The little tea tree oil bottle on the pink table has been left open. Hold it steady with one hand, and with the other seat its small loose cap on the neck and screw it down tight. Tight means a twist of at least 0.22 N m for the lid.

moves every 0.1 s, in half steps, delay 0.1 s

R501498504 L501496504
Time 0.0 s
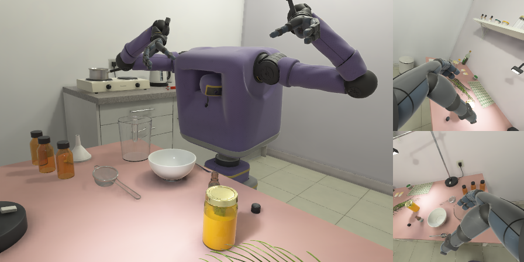C515 R466506517555563446418528450083t517489604i526592607m507592607e413510596 L559483435426544448440493580082t517511604i526408607m507408607e630515469

L501498502
L500500500
L498506494501502497500
L496514489502504495500
L495520483503504492500
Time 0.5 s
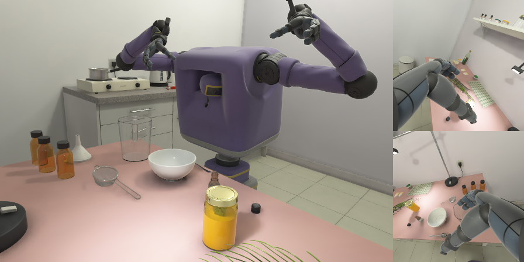C515 R466506517555564446418528450083t517489604i526592607m507592607e413510596 L559484434426544449441493580082t517511604i526408607m507408607e631516469

L496528478505506491500e496522500
L492534475506508489500e492526497
R499498503 L488542470508510488500e493524499
L485550467507510486500e493528499
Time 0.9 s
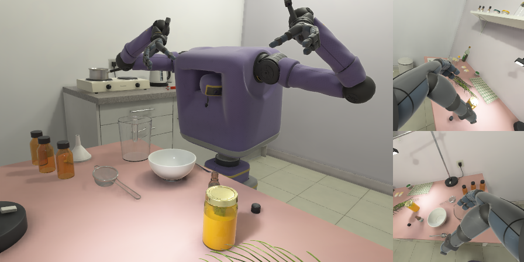C515 R466506517555564446418528450083t517489604i526592607m507592607e413510596 L557490429427551454444494582082t517511604i526408607m507408607e630520469

L483556468507512484500e488530498
L478562468507516484500e489536500
L475570469507518484500e487540501
L470576473508520482500e482538499
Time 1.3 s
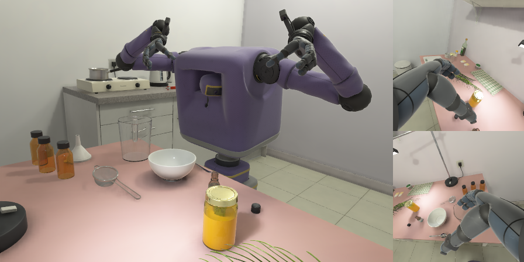C515 R466506517555564446418528450083t517489604i526592607m507592607e413510596 L554503421430562464451495587082t517511604i526408607m507408607e628527469

L464580476506520483500e480536497
L460582481506522483500e480536497
L456584487504524483500e475538497
L454580493501526482500e475534497
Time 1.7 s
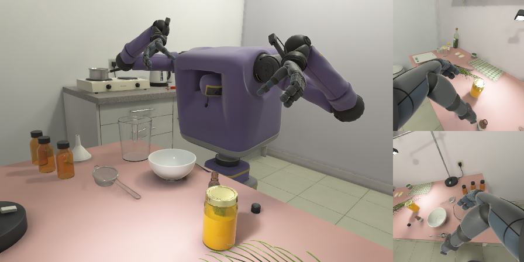C515 R466506517555564446418528450083t517489604i526592607m507592607e413510596 L546522415435572478464496593082t517511604i526408607m507408607e624536469

L452580498501526482500e473532498
L452576504502524484500e473530498
L454570508500524485500e473528498
L455564512499524487500e475526497
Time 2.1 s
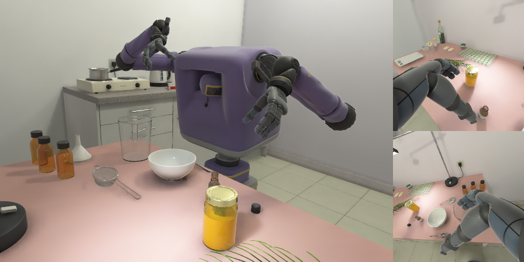C515 R466506517555564446418528450083t517489604i526592607m507592607e413510596 L536540414442581491482497598082t517511604i526408607m507408607e618543468

L458556515498522490500e475522497
L465546514498518490500e477518496
L471538514498516490500e480514497
L477528512497514493500
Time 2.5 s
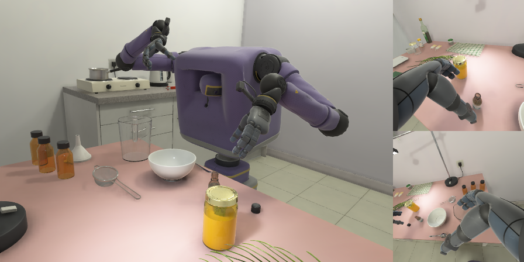C515 R465506517555564446418528450083t517489604i526592607m507592607e413510596 L527554416449586500498499600082t517511604i526408607m507408607e614548468

L483518511499510496500
L490508508
L497502503
L501498502500500500500
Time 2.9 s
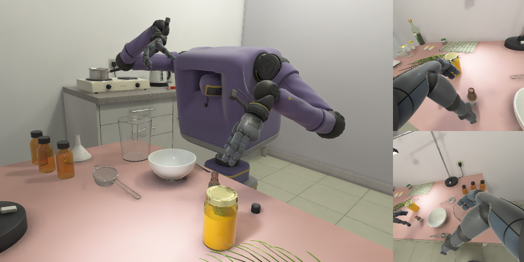C515 R466506517555564446418528450083t517489604i526592607m507592607e413510596 L524559418452588503505500600082t517511604i526408607m507408607e611550468

hold
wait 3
L501494504
L502494506
hold
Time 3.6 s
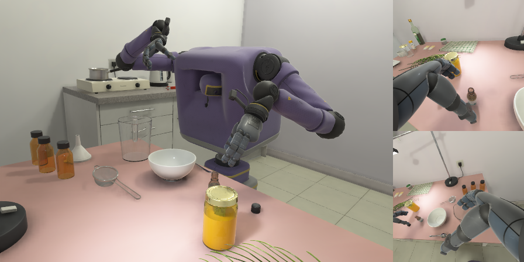C515 R466506517555564446418528450083t517489604i526592607m507592607e413510596 L524559418452588503505500600082t517511604i526408607m507408607e611550468

hold
L501496502
L501498502t500496501i500505500m500505500
L493510499t500489501i500512500m500512500
L485524495i500512500m500512500
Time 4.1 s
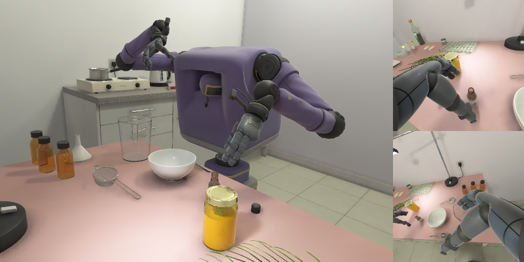C515 R466506517555564446418528450083t517489604i526592607m507592607e413510596 L524559418452588503505500600082t517509605i526411607m507411607e612550468

L478536489t500494500i500510500m500510500
L474544489t500495500i500505500m500505500
L475542491497498499500t500495501m500501500
L480538493t500484501i500509500m500505500
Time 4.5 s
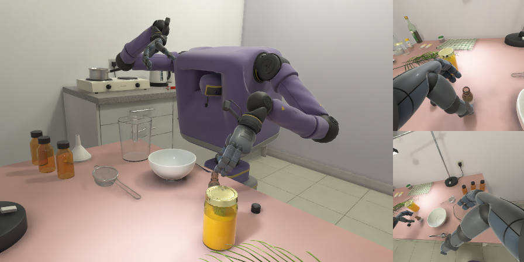C515 R465506517555564446418528450083t517489604i526592607m507592607e413510596 L519568415453588503505500600061t517499605i526422607m507422607e607554469

L488526496t500495500i500503500m500502500
L493514499t500489499i500508499m500504499
L496506501t500506499i500497500m500497500
hold
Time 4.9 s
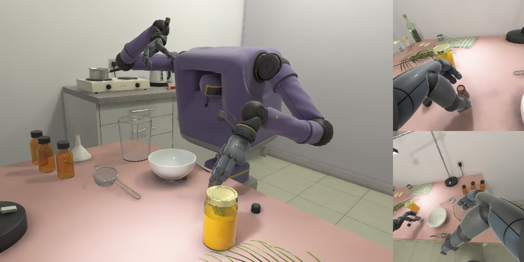C515 R466506517555564446418528450083t517489604i526592607m507592607e413510596 L516574414453588502504501600046t517488606i526427606m507427606e604557470

Lt500508500
hold
Lt500494500i500505500m500505500
Lt500495500i500505500m500505500
Lt500495500
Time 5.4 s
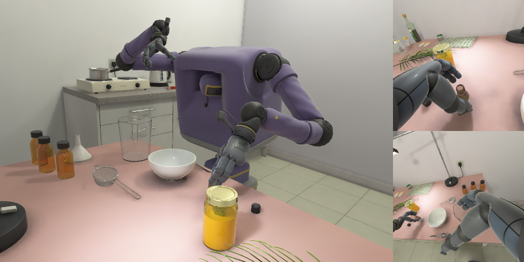C515 R466506517555564446418528450083t517489604i526592607m507592607e413510596 L516574414453588501504501600056t517495606i526424607m507424607e604557470

Lt500496500i500505500m500505500
Lt500496500i500505500m500505500
Lt500496500i500505500m500505500
Lt500496500i500505500m500505500
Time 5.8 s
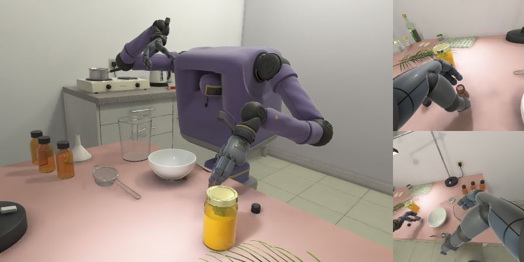C515 R465506517555564446418528450083t517489604i526592607m507592607e413510596 L516574414453588501504501600042t517488606i526431607m507431607e604557470

Lt500496500i500505500m500505500
Lt500496500i500505500m500505500
Lt500496500i500506500m500506500
Lt500496500i500506500m500506500
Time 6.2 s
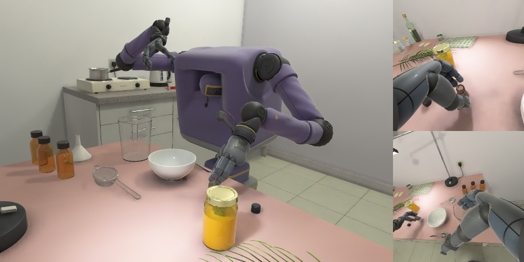C515 R465506517555564446418528450083t517489604i526592607m507592607e413510596 L516574414453588501504501600031t517484606i526437607m507437607e604557470

Lt500496500i500506500m500506500
Lt500496500i500506500m500506500
Lt500496500i500506500m500506500
Lt500495500i500506500m500506500
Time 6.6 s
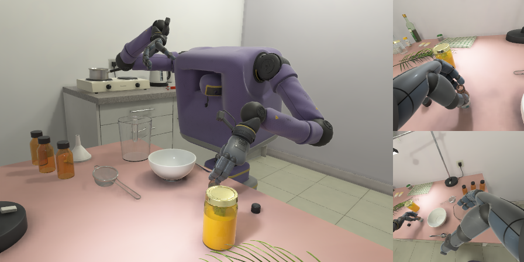C515 R465506517555564446418528450083t517489604i526592607m507592607e413510596 L516574414453588501504501600020t517480606i526444607m507444607e604557470

Lt500495500i500506500m500506500
Lt500495500i500506500m500506500
Lt499500500i500506500m500501500
Lt501487496i500508496m500504498
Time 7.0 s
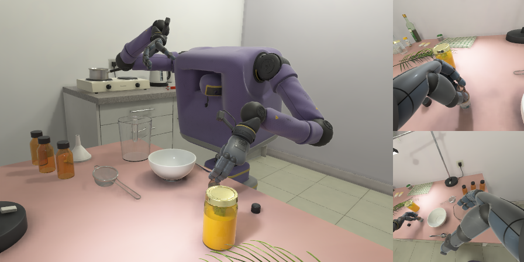C515 R466506517555564446418528450083t517489604i526592607m507592607e413510596 L516574414453588501504501600012t517477606i526450607m507450607e604557470

Lt502473489i500516490m500509495
Lt505462481i500523485m500513493
Lt504464482i500523485m500513493
Li500524485m500514493
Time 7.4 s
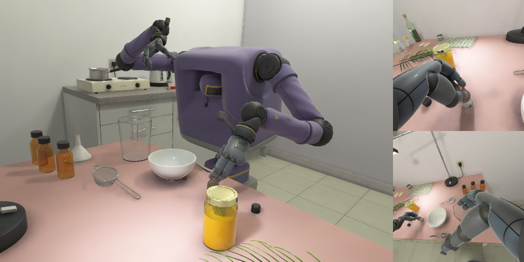C515 R466506517555564446418528450083t517489604i526592607m507592607e413510596 L516574414453588501504501600007t518474605i526451606m507451606e604557470

Lt502467484i500523486m500513493
Lt501473489i500519490m500511495
R503498501t500504501i500495500m500495500 L501494502t501475490i500517491m500510496
R508504493496500500500t500511501i500488500m500488500 L501478502500502500500
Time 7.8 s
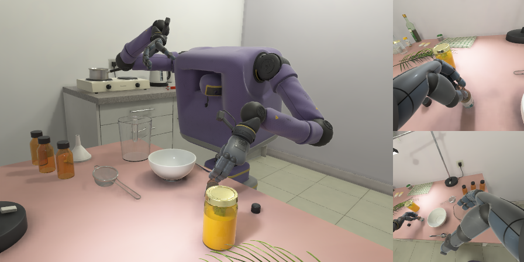C515 R466506517555564446418528450083t517489604i526592607m507592607e413510596 L516574414453588501504501600007t518474605i526451607m507451607e604557470

R514512481491500499500i500488500m500488500 L501458502i500518490m500510495
R522520470487500499500t500513500i500488500m500488500 L500434504497508499500
R529526458482502499500t500504501i500498500m500499500 L496416512496512495500
R534532450478502500500t500517500i500489499m500494500 L491406527495516493500
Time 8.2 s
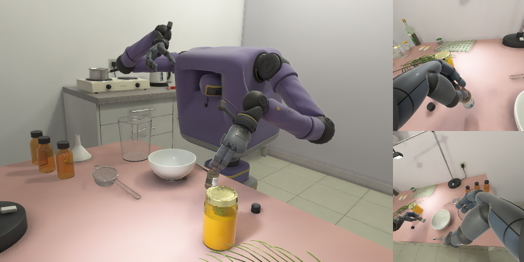C515 R469510511555559441418525448060t517502605i526578607m507578607e414513593 L516564414454589503508502600007t518474605i526451607m507451607e603554467

R534536445477502501500t500506500i500497500m500499500 L484408545495520493500t500473489i500519489m500511495
R536536445476502499500t501519498i500487498m500493499 L478416563495522493500t501470486i500521487m500512494
R536536445476502499500t500496500i500499500m500499500 L472428576493522494500t502467484i500523486m500514493
R536536445476502499500t500494500e530550467 L469438584493520494500t502466483i500524485
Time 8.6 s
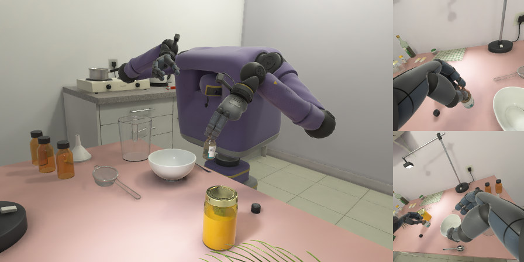C515 R477518498554548431417516446041t517516605i526572606m507572606e419523584 L512546425459591505523504597007t518474605i526451607m507451607e600547461

R536534445476502499500e531548470 L467444589495520493500
R533532448477500501500e534550471 L467448589496522495500
R532532451478500500500i500501500m500501500e537552474 L467448589496522495500e443472476
R528528457480502499500e537546479 L468450588495520493500e451448470
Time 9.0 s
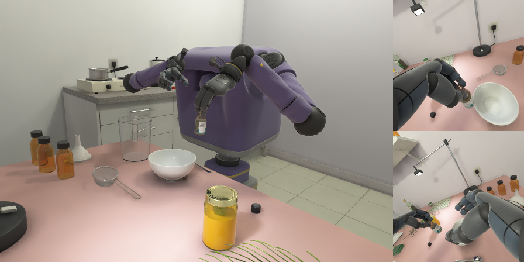C515 R484525486554536424417507444050t517507606i526573607m507573607e426534577 L505535443464593508538507592007t518474605i526451607m507451607e589544456

R526522462482502499500e532536483 L469450584493518494500e455432468
R519518473487500499500 L473458573496518495500e460436475
R512512482491500499500 L476464564498516494500e464442480
R508504493 L483472550499512496500e471452488
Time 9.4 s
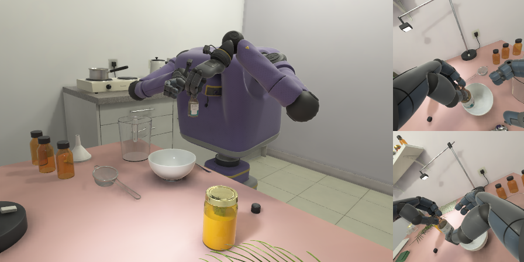C515 R489530477554527420417501444051t517507606i526574606m507574606e433542573 L498525460470595509550508586007t518474605i526451607m507451607e580532450

L488478535497508499500t500470487i500521488m500512494e482464492
L495488519t499475490i500517490m500510495e492480497
hold
hold
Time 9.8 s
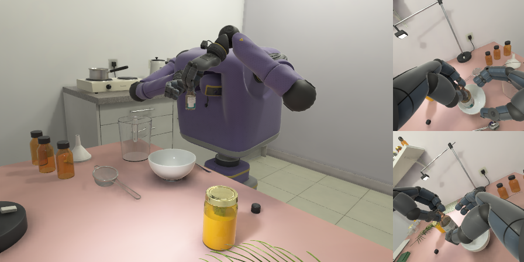C515 R490531477554526420417500444051t517507606i526574606m507574606e434543572 L496522466471595509554508584007t518474605i526451607m507451607e575524448

L499496503
hold
R500496504
R498494505
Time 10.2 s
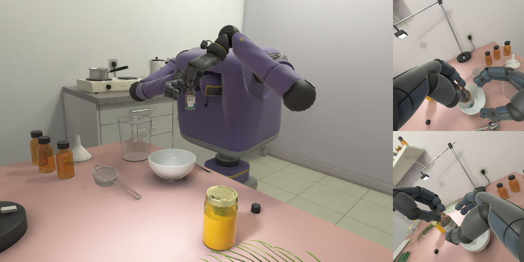C515 R489531477554526420417500444051t517507606i526574606m507574606e434543572 L496522466471595509554508584007t518474605i526451606m507451606e575524448

hold
hold
hold
R506502493t500505500i500495500m500495500 L501498504503500501500
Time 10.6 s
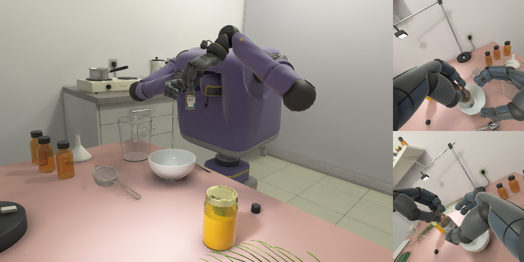C515 R489530477554526420417500444051t517507606i526574606m507574606e434543573 L496522466471595509554508584007t518474605i526451606m507451606e575524448

R511508480498502501500 L501498504504500500500e510492498
R517512472i500495500m500495500 L501496502504500500500e514486497
R518512469t500504500i500495500m500495500 L501496502504500500500e512488497
R516510474t500504500i500495500m500495500 L501498502503500501500e508494499
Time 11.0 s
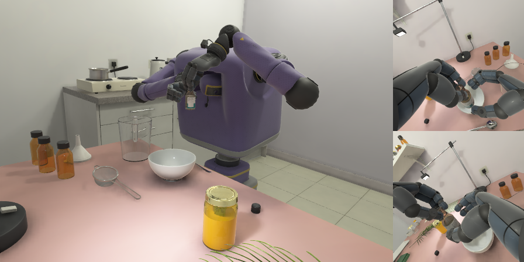C515 R492533472553526419416500445042t517511606i526569607m507569607e437544570 L496522466471595512554506584007t518474605i526451606m507451606e577522448

R511506485i500495500m500495500
R504502494t500504500i500495500m500495500
Rt500504500i500495500m500495500
Rt500504500i500495500m500495500
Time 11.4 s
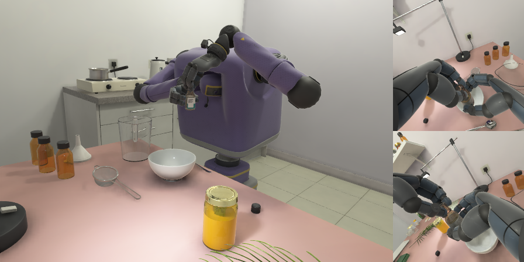C515 R493534468553526419416500445032t517515606i526563607m507563607e440545567 L496522465470595513554506584007t518474605i526451606m507451606e578521447

Rt500499500i500495500m500495500
Rt500499500i500497500m500499500
Rt501515497i500492497m500496499
Rt502530491i500484493m500492497
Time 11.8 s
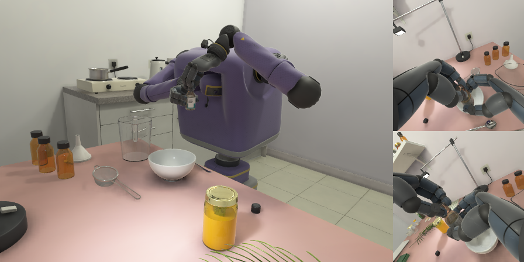C515 R493534468553526419416500445029t517515606i526559607m507559607e440545567 L496522466470595513554506584008t518474605i526451606m507451606e578521447

Rt504539484i500476488m500487495
hold
Ri500475488m500486495
hold
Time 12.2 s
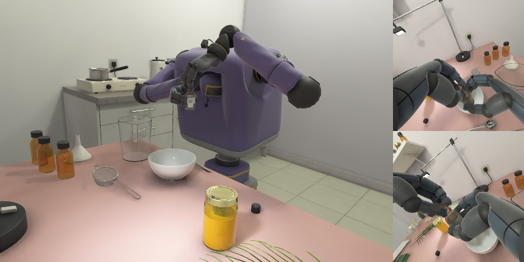C515 R494534468553526419416500445024t517519605i526559606m507559606e440545567 L496522465470595513554506584007t518474605i526451606m507451606e578521447

hold
hold
hold
hold
L500496504
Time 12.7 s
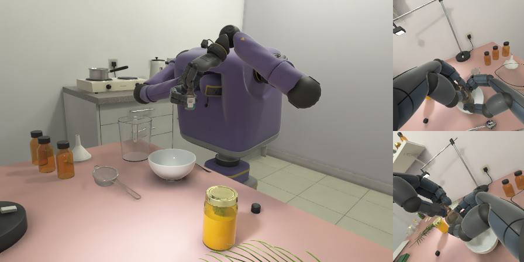C515 R494534468553526419416500445024t517519605i526559606m507559606e440545567 L496522465470595513554506584007t518474605i526451606m507451606e578521447

hold
hold
hold
Lt499487496i500509496m500505498
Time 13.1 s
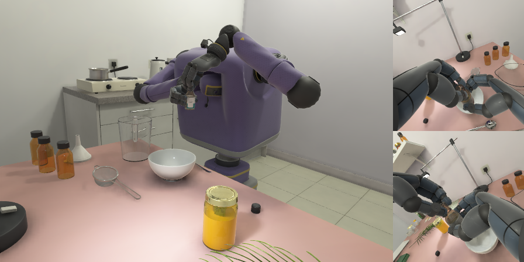C515 R493534468553526419416500445024t517519605i526559606m507559606e440545567 L496522466470595513554506584007t518474605i526451606m507451606e578521447

Lt500499500i500499500m500499500
Lt500502500i500498500m500498500
Lt500504500i500496500m500496500
Lt500509499i500489499m500489499
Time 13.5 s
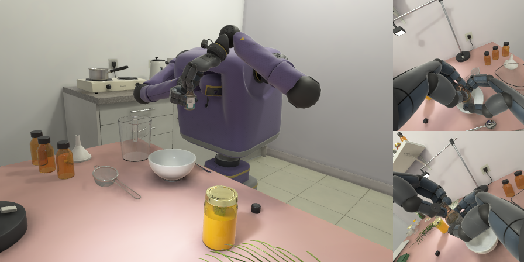C515 R493534468553526419416500445024t517519605i526559606m507559606e440545567 L496522466470595513554506584011t518476606i526449607m507449607e578521447

L500498504t499514500i500482499m500483499
Lt499509500i500485499
Lt499504500i500493500m500493500
Lm500499500
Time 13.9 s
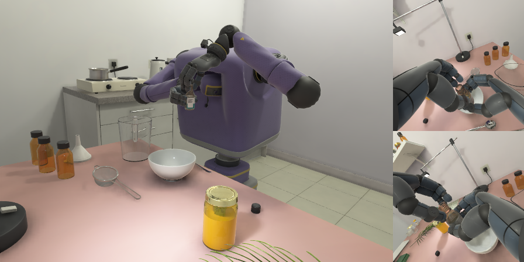C515 R493534468553526419416500445024t517519605i526559606m507559606e440545567 L496522466470595513554506584038t517487605i526434606m507434606e578521447

hold
L503486501i500501500
L508468499
L519458484499498498500e522466496
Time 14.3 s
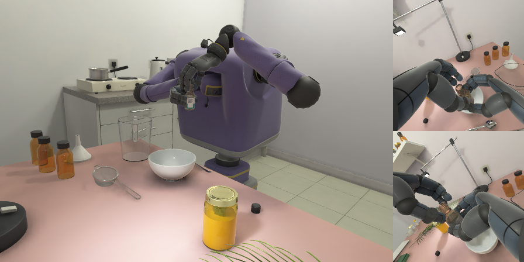C515 R493534468553526419416500445024t517519605i526559606m507559606e440545567 L496521466470595513554506584039t517487605i526433606m507433606e578521447

L536462460499496496500e551462499
L551480439498492494500e569480505
L557506428500488494500e574498511
L556534426499484492500e578506516
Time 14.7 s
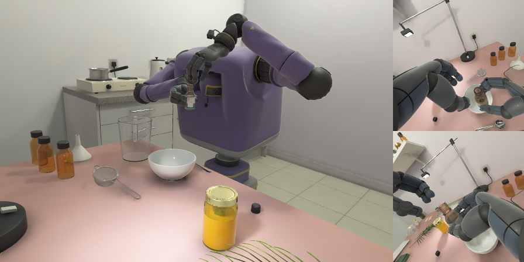C515 R494534468553526419416500445024t517519605i526559606m507559606e440545567 L503515457472595511551505586039t517487605i526433606m507433606e587514447

L552554432498482490500
L549568439497482488500
L547574445497482488500
L545576445498482490500
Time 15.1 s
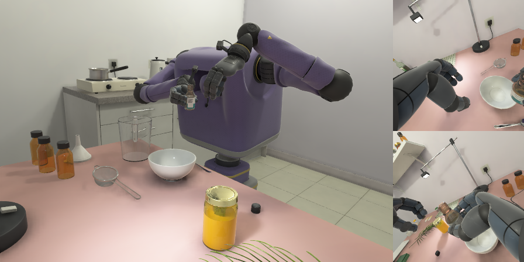C515 R493534468553526419416500445024t517519605i526559606m507559606e440545567 L515526442477597508541502591039t517487605i526433606m507433606e603516452

L543578446498482490500
L543578446497482488500
L543578446497482488500
L545578445498482490500
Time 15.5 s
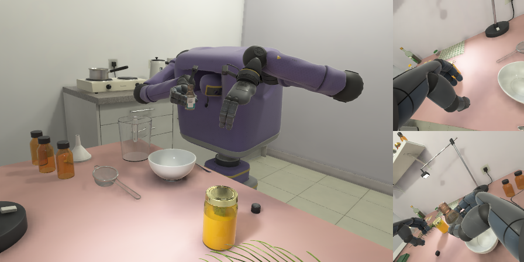C515 R494534468553526419416500445024t517519605i526559606m507559606e440545567 L525543429485599504528501596039t517487605i526433606m507433606e613517456

L545576445498482490500
L542574449498482490500
L540572449498482490500
L537566453496484491500
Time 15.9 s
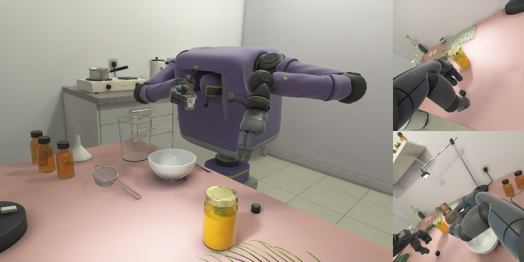C515 R493534468553526419416500445024t517519605i526559606m507559606e440545567 L535561416493600501515500599039t517487605i526433606m507433606e616518458

L532558461497488493500
L525544471498490494500
L519530477499492496500
L512516487499494496500
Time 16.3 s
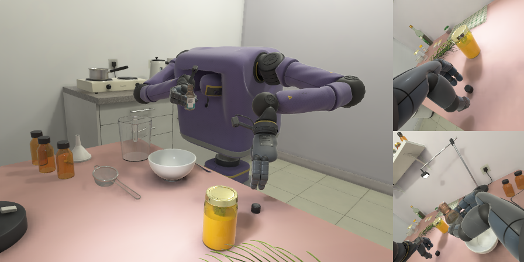C515 R493534468553526419416500445024t517519605i526559606m507559606e440545567 L543574407498600499505501600039t517487605i526433606m507433606e615521458

L505504496
hold
hold
hold
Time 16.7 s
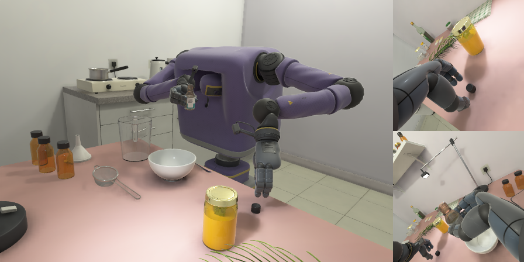C515 R493534468553526419416500445024t517519605i526559606m507559606e440545567 L544577405500600499502501600039t517487605i526433606m507433606e615522458

hold
hold
hold
hold
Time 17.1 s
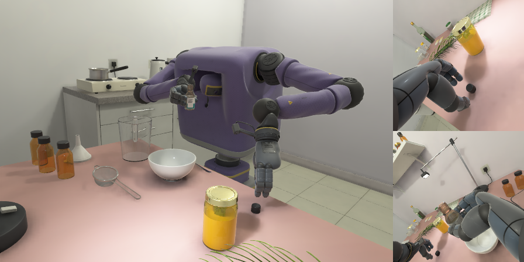C515 R493534468553526419416500445024t517519605i526559606m507559606e440545567 L544576405500600499502501600039t517487605i526433606m507433606e615522458

L493506499
L487518494
L486530493
L490534491
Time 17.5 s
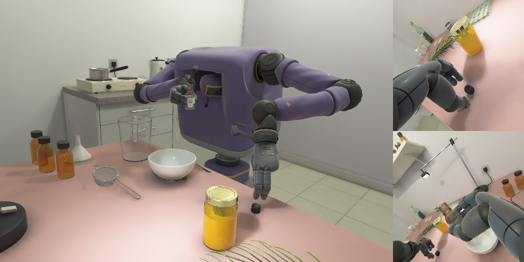C515 R493534468553526419416500445024t517519605i526559606m507559606e440545567 L543579404500600499502501600039t517487605i526433606m507433606e613524457

L496534491
L501528493
L503518497
L504510499500500500500
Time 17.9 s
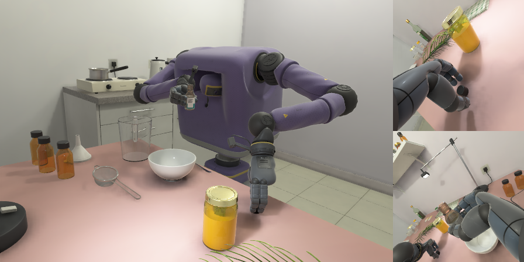C515 R493534468553526419416500445024t517519605i526559606m507559606e440545567 L542586402500600499502501600039t517487605i526433606m507433606e610528457

hold
L501498502
hold
L499496503
